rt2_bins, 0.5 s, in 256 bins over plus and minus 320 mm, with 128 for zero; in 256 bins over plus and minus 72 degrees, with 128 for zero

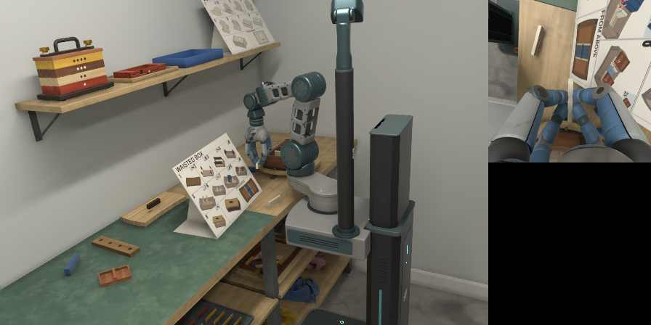R 418 -136 149, 0 1 -100, 84 -55 0, 11, tips 0 -13 157, 17 0 157, 0 17 156, -14 0 157. Base. Camera -485 1410 817, 50 -79 -35, -86 -51 -9

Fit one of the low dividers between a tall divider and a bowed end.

0 133 76 127 128 128 116 255 128 128 128 128 128 128 128 128 128 128 128 128 128 128 128
